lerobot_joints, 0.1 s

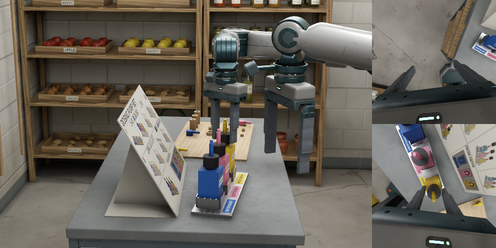R joints 90 42 -85 108 -88 95 -141, 581 -205 141, 0 0 -100, 46 -89 0, 54. L joints 106 42 -94 83 -79 98 -139, 674 311 254, 0 0 -100, 0 -100 0, 128. Torso joints 713. Base. Camera 1323 1401 679, -35 -90 -27, -93 36 0
{"right_j1.pos": 90.3, "right_j2.pos": 41.6, "right_j3.pos": -84.8, "right_j4.pos": 107.9, "right_j5.pos": -88.1, "right_j6.pos": 94.9, "right_j7.pos": -141.0, "right_grip.pos": 42, "left_j1.pos": 106.3, "left_j2.pos": 42.2, "left_j3.pos": -94.2, "left_j4.pos": 82.5, "left_j5.pos": -79.0, "left_j6.pos": 98.3, "left_j7.pos": -139.3, "left_grip.pos": 100, "t1.pos": 712.6, "forward.pos": 0.0, "left.pos": 0.0, "turn_left.pos": 0.0}

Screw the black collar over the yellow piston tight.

{"right_j1.pos": 90.3, "right_j2.pos": 41.6, "right_j3.pos": -84.9, "right_j4.pos": 107.9, "right_j5.pos": -88.1, "right_j6.pos": 95.0, "right_j7.pos": -141.3, "right_grip.pos": 42, "left_j1.pos": 106.3, "left_j2.pos": 42.2, "left_j3.pos": -94.2, "left_j4.pos": 82.5, "left_j5.pos": -78.9, "left_j6.pos": 98.3, "left_j7.pos": -139.3, "left_grip.pos": 100, "t1.pos": 712.5, "forward.pos": 0.0, "left.pos": 0.0, "turn_left.pos": 0.0}
